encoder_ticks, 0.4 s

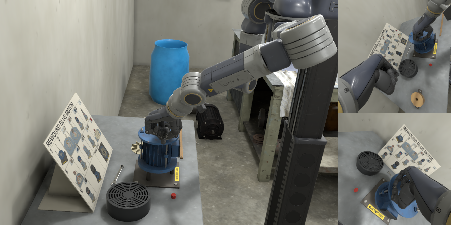R joints -10 4 -40 93 -23 -65 42, 397 52 192, 5 1 -100, 97 22 5, 0, tips 14 35 106, 19 55 109, 6 44 63, -10 43 56, -22 42 51. L joints 80 99 -123 106 123 -24 -47, 408 294 324, 0 0 -100, -71 71 -1, 0, tips 21 -44 80, 17 -48 125, 6 -44 74, -10 -40 66, -22 -39 59. Torso joints 819. Base. Camera 406 1308 898, -1 -90 -43, -100 -2 5
1937,2099,1589,3108,1791,1306,2527,0,14,35,106,19,55,109,6,44,63,-10,43,56,-22,42,51,2953,3179,651,3257,3445,1774,1510,0,21,-44,80,17,-48,125,6,-44,74,-10,-40,66,-22,-39,59,819,0,0,2048

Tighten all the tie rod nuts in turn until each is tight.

1936,2103,1590,3105,1792,1301,2530,0,16,44,102,20,46,104,6,44,64,-10,43,56,-22,41,51,2952,3179,651,3257,3445,1774,1511,0,21,-44,81,17,-48,125,6,-44,75,-10,-40,67,-22,-39,60,819,0,0,2048
